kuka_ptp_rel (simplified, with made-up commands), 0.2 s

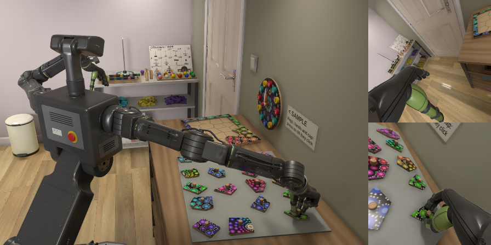R joints 76 103 -103 36 147 -56 -64, 170 -834 31, 0 0 -100, 94 -35 0, 25, tips 15 27 125, 24 67 126, 6 67 126, -10 40 66, -21 39 59. L joints 88 67 -53 125 79 -99 53, 411 269 235, 0 0 -100, -100 0 0, 96, tips 15 12 123, 21 -106 124, 4 -106 125, -13 -107 122, -28 -104 102. Torso joints 367. Base. Camera -800 -935 748, 80 45 -40, 49 -87 0

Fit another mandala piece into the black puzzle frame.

R: GRIP(7.0)
R: SET_thumb({thumb_x 0.0, thumb_y 4.0, thumb_z 0.1})
R: SET_index({index_x 0.0, index_y -3.0, index_z 0.0})
R: SET_middle({middle_x 0.0, middle_y -4.2, middle_z 0.2})
